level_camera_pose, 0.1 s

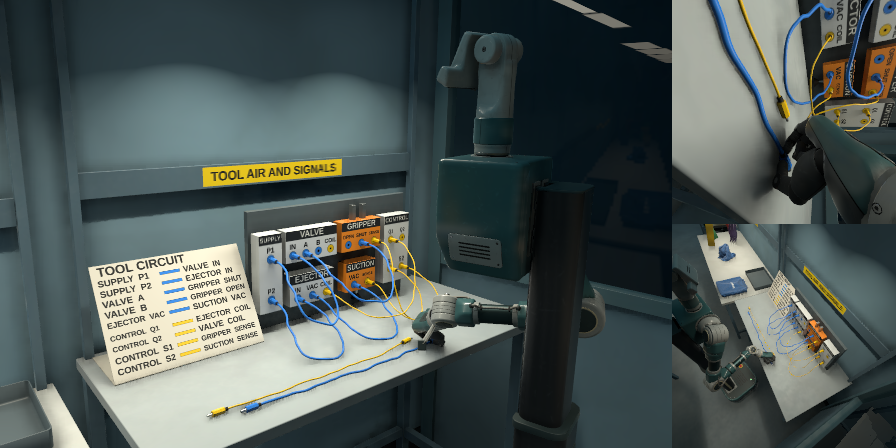R 287 659 1475, 43 78 46, -69 -5 73, 3, tips 17 33 106, 18 58 109, 6 43 74, -10 40 66, -22 39 59. Base. Camera 661, 0 21 98, 100 -1 0
R572665619543578546431495573003t500500500i500500500m500500500r500500500l500500500 B500500500

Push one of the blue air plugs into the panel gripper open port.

R572665619543578546432495573000t501510495i502489493m500501498r500500497l501500498
